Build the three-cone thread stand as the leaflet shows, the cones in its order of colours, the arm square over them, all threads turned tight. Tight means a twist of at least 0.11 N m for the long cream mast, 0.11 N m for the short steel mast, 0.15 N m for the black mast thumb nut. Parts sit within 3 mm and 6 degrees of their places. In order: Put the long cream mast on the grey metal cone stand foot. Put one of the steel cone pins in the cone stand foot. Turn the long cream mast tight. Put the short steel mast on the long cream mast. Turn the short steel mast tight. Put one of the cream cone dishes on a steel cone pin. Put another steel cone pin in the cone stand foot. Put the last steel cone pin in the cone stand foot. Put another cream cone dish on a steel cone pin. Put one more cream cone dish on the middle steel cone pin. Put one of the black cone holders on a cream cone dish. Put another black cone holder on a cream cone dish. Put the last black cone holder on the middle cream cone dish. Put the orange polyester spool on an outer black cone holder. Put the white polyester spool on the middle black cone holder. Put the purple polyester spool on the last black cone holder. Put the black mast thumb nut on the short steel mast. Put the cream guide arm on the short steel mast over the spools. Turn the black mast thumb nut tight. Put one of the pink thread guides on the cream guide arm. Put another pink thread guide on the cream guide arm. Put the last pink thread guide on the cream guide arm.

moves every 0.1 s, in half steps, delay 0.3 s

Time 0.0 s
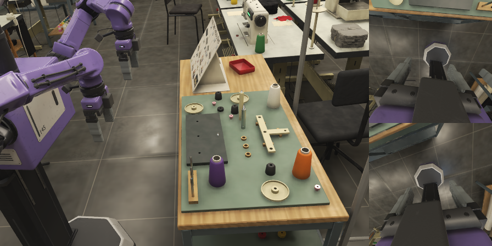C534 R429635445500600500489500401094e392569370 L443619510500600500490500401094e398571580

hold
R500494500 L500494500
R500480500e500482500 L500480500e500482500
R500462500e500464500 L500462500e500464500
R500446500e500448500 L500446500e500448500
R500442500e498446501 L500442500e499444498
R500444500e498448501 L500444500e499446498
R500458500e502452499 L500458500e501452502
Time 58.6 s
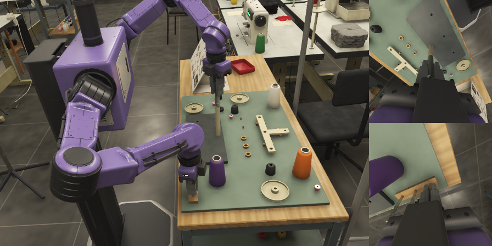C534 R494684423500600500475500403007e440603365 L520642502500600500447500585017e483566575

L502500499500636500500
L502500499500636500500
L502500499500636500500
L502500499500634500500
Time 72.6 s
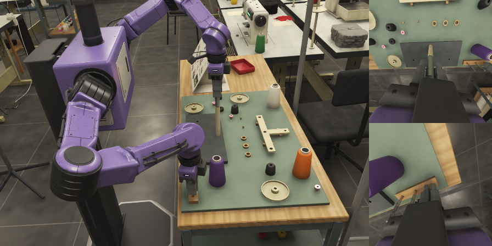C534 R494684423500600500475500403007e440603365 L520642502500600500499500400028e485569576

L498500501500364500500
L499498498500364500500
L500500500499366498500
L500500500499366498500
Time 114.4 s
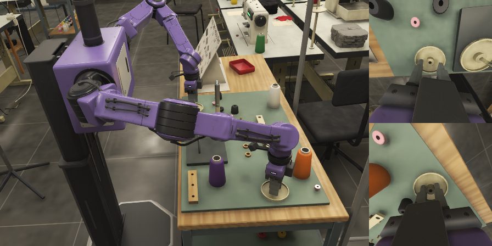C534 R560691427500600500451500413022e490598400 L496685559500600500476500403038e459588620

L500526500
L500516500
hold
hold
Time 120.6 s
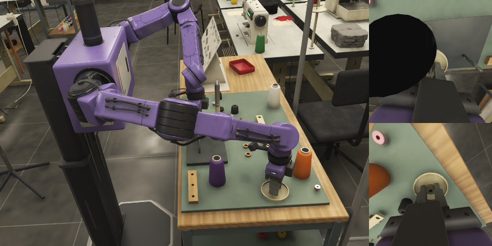C534 R560691427500600500451500413022e490598400 L500682502500600500476500403022e491585575

R500482500500498500500 L500516500
R498460504500494500500 L500508500500500500516
R483432517500482500500
R463416535500470500500
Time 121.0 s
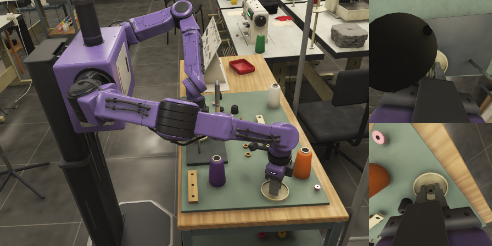C534 R560691427500600500451500413022e490598400 L500687502500600500476500403022e492589574

R443414551500464500500
R430422563500462500500 L500496500
R421434572501462502500 L500478500
R417444577501460502500 L500454500
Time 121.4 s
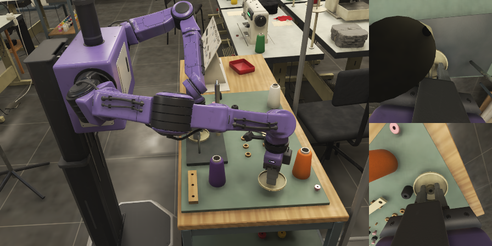C534 R555678432500600500465500406022e486589396 L500687502500600500476500403038e492589574

R414452579499460503500 L500420500
R412460580498460501500 L499396503500500500503
R409468583500460500500 L501382516500492500500
R407478584501462502500 L505388535500484500500
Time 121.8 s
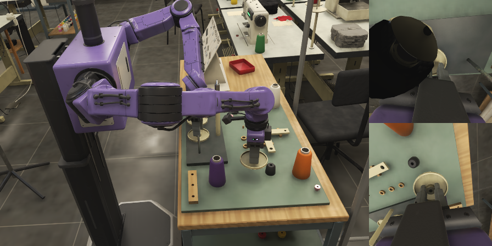C534 R540667444500600500488500401022e482581393 L500680502500600500476500403038e491585575

R408488585501462502500 L511418568500480500500
R412498580499464503500 L517454598501478502504
R430502568500470500500 L518486621501478502500
R448504551500478500500 L521500629501480502500
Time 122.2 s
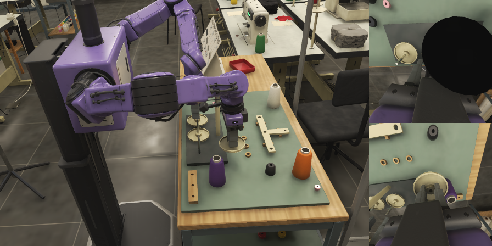C534 R522663461500600500515499401022e481577394 L501660510501600500484500401045e485575584

R471504528 L521508629500480500500
L522510626501482502505
R496500501501498502500 L526518625503480501500
L530524625503480501500
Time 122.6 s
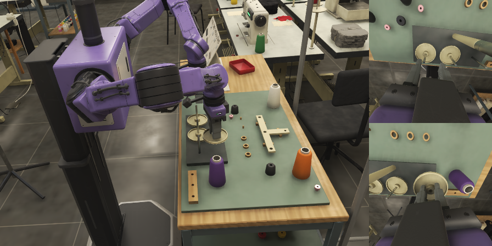C534 R514663469501600499527499404022e483575398 L504659529500600499495499400045e474575602

L538532622502480499500
L543540619500480500500
L550548611503480501500
L554556606503480501500
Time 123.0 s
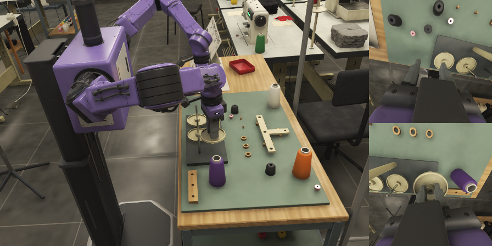C534 R513663469500600500528500404022e483575398 L510663551500600499507499400050e463579615

L560564597503480501500
L559566588502482499500
L551558570502484499500
R500500500 L540544550502488499500
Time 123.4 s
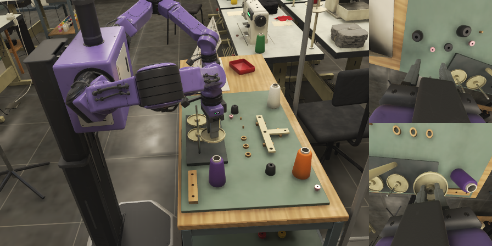C534 R513663469500600500528500404022e483575398 L519672570500600499520500402050e459584619

L524526527
hold
hold
hold
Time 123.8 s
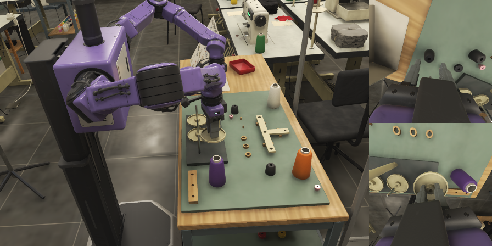C534 R513663469500600500528500404022e483575398 L527681580500600500527500404050e462588619

hold
R492500506 L498518501
R481500511 L498536501
R465500519 L498544501
R454500525 L500536500500500500492
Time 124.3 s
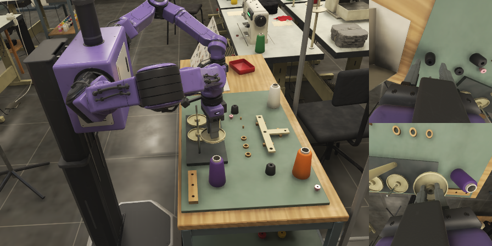C534 R513663469500600500528500404022e483575398 L527681580500600500527500404050e462588618

R449500528 L500522500
R451500527 L500510500500500500460
R463504521 L500502500500500500460
R475510513499500503500 L500502500500500500490
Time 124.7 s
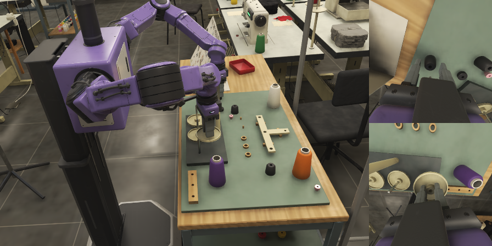C534 R506664473500600499528499404022e484575400 L527688580500600500527500404042e464591618

R489514505 L500502500500500500490
R497514502 L500502500500500500490
R500514500
R500514500
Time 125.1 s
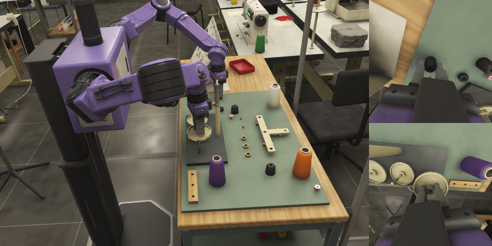C534 R501665476499600499528499404022e485575402 L527688580500600500527500404030e465591617

R500514500
R500512500
hold
hold
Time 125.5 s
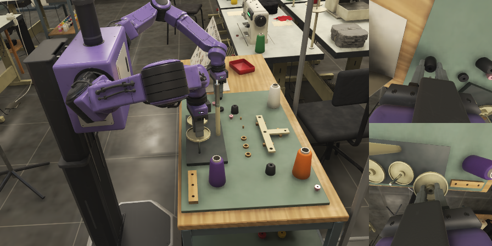C534 R500667476499600499528500404022e486576402 L527688580500600500527500404030e464591618

hold
R500518500 L500482500500502500500
R500538500 L497462495500506500500
R500560500 L489438474500514500500
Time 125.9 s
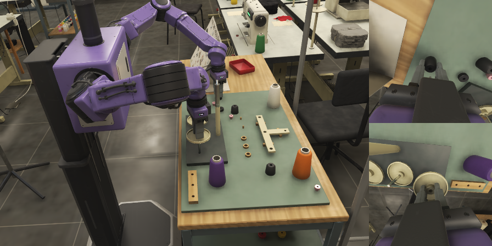C534 R500668476499600499527499404022e486576403 L527688580500600500527500404030e465591618

R500568500 L475430447500524500500
R499570498 L464434420500530500500e497474495
R499564498 L456446404500532500500
R499548498 L453456397501530502500
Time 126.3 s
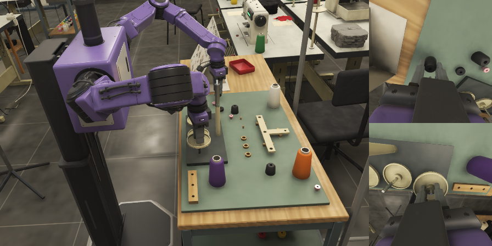C534 R501677476499600499528499404022e489580405 L525680576500600500520500402030e462587618

R500530500 L452458395501530502500
R501514502 L452458395499530503500
R500508500500500500515 L452458395498530501500
L453460397498528501500
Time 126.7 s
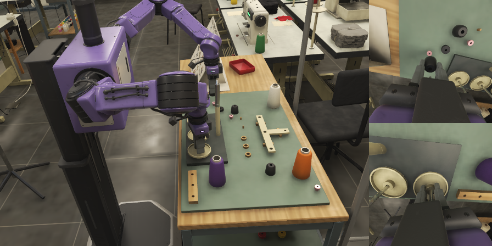C534 R501687476499600499528499404022e492585407 L517671559500600501501501400030e465582615

L454462403498528501500
L463468419498522501500
R500496500 L472476442498516501500
R500478500 L484488467
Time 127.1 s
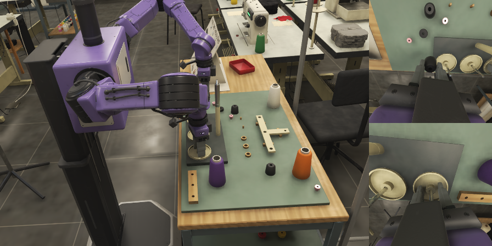C534 R501688476499600499528499404037e492586407 L509663540500600501483501401030e470577608

R500454500 L494496487500504500500
R500420500
R504400499500502500504
R529404497500512500500
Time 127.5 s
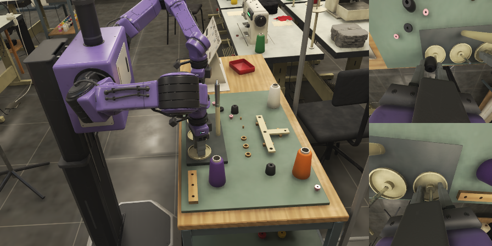C534 R501684476499600499527499404037e491584407 L505660532500600500476500403030e473575604

R558428492500520500503
R590468486500526500500
R611502481500526500503
R620526473500526500500
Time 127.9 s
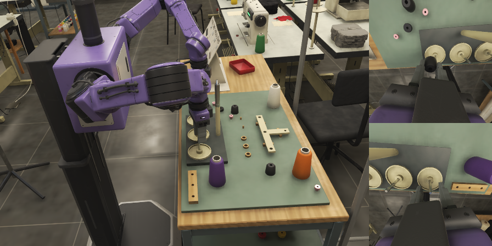C534 R505668475499600499522500402044e486576403 L505660533500600501476501403030e473574603

R620532466499526498503
R617532458501526497500
R614532450501526497500
R611532443501526497500
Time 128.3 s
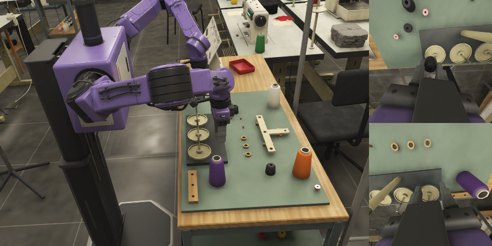C534 R525670471499600500506500400050e489580405 L505660533500600501476501403030e473574603

R608532435499526498500
R602532429499526498500
R595530430501524497500
R576524438501520497500
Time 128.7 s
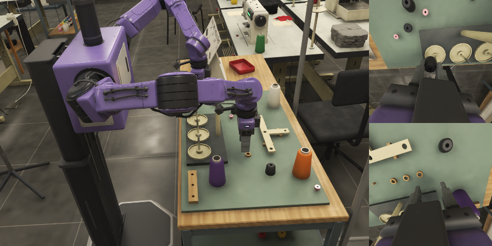C534 R545676462499600500490500401050e492586407 L505660533500600501476501403030e473574603

R556518451501514497500
R529510472499508498500
hold
R503500498
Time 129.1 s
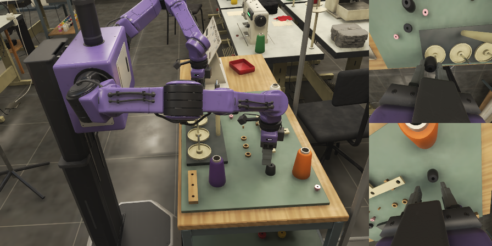C534 R559680451499600500477500403050e494592409 L505660533500600501476501403030e473574603

hold
hold
R498520501 L490498492
R498538501 L481500484499500498500
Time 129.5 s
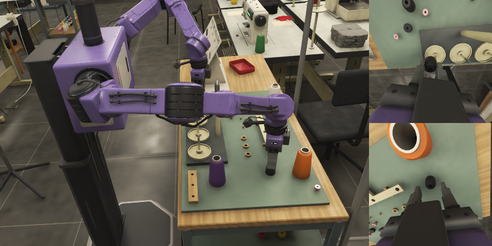C534 R561681449500600500476500403050e494593410 L505660533500600501476501403030e473574603

R498546501 L472502478
R500536500500500500492 L471506476
R500522500 L479510483498500501500
R500510500500500500460 L489514491
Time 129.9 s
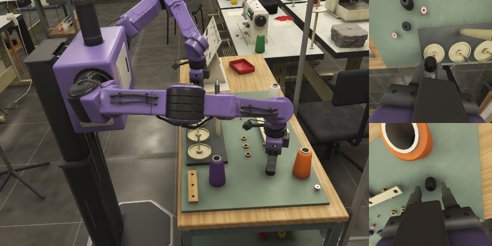C534 R561686449500600500476500403050e495596411 L502660530501600500476500403030e473574603

R500502500500500500460 L499516498
R500500500500500500490 L500516500
R500500500500500500490 L500514500
R500500500500500500490 L500514500
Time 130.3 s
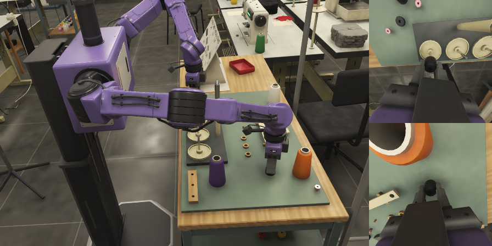C534 R561689449500600500476500403029e495598411 L500663528500600500476500403030e475575602

hold
hold
hold
hold
